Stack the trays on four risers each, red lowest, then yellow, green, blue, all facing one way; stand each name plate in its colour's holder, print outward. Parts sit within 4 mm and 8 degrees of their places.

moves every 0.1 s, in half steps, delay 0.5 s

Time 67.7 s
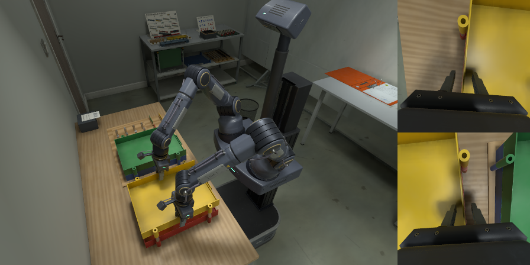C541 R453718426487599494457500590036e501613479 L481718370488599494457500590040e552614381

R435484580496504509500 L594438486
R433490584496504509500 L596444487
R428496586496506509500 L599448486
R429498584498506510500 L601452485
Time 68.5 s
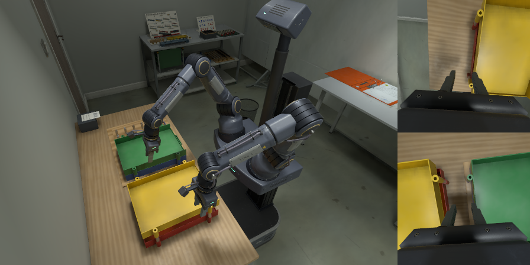C541 R436705447479597492460499592036e499607495 L507692366487599494457500590040e583600389

R430506587498506510500 L607466483
R430508585497504512500 L604472484
R431510583497504512500 L585486486
R431512583495506511500 L561500491
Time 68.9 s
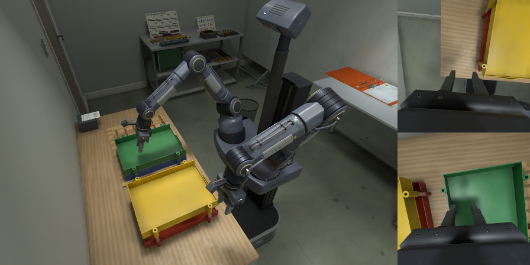C541 R421706464471595490463499593036e495608504 L528683362487599494457500590040e602597399

R429514582496506509500 L531506494
R431514583498504510500
R431514583497504512500 L502500501
R431516583497506512500
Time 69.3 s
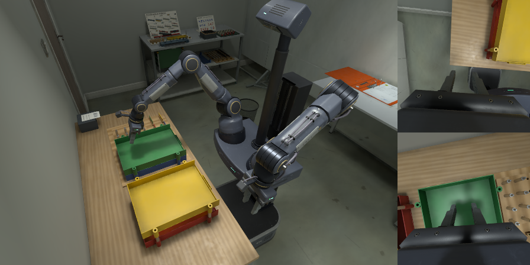C541 R406708482464593489467499594036e489612512 L549677359487599494457500590040e615597411

R432520581495506511500
R434524582496504509500
R435530580498504510500
R439536576498504510500
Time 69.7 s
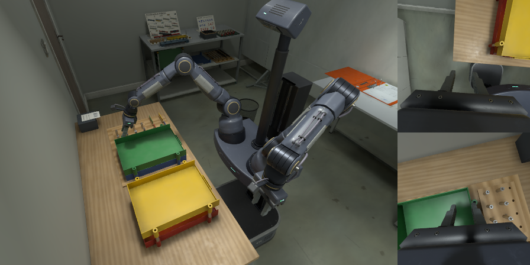C541 R390711499457590488470499595036e482619520 L553678358487599494457500590040e616597413

R455540556497504507500
R473538536498504505500
R487524514
hold
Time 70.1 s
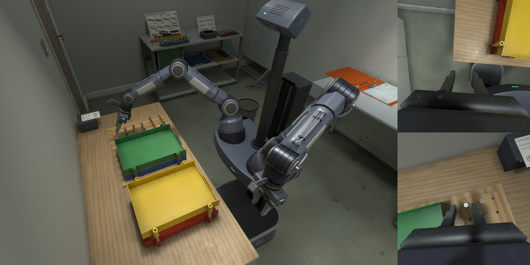C541 R376717516451586487474500597036e474630529 L553678358487599494457500590040e616597413

hold
hold
hold
hold
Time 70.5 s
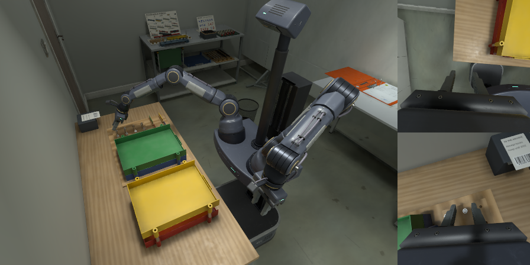C541 R368725525448584487476500597036e470640533 L553678359487599494457500590040e616598413

L503500497
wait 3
R503520499
R503542497
R503552499
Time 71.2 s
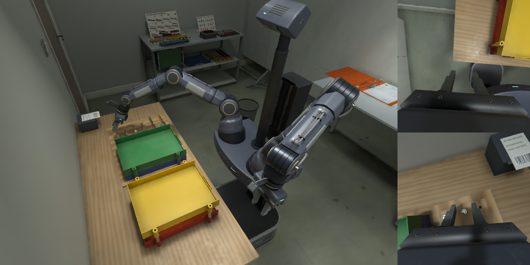C541 R368725525447584487476500597036e470640533 L553678358488599494457500590040e616597413

R502546501
R502528501
hold
hold
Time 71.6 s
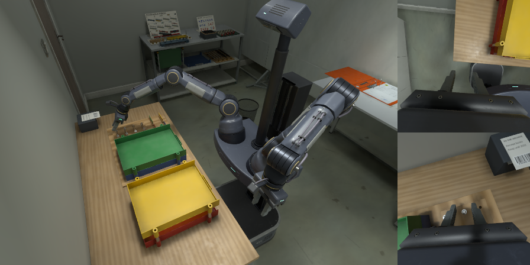C541 R369728524448584487476500597036e468642533 L553678358487599494457500590040e616597413

hold
R502498501499500502464
hold
hold
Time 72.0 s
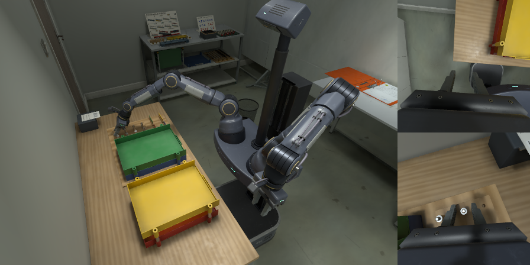C541 R369736524447584487476500597036e467646533 L553678358488599494457500590040e616597413

hold
hold
hold
hold
hold
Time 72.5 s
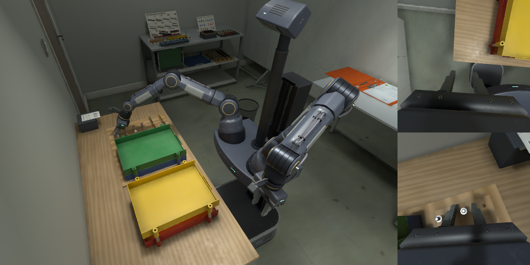C541 R369736525447584487476500597031e467646534 L553678358487599494457500590040e616597413

R503494499
R503474499
R502448496
R511424481501498498500
R522412462501494498500
R533414438501492498500
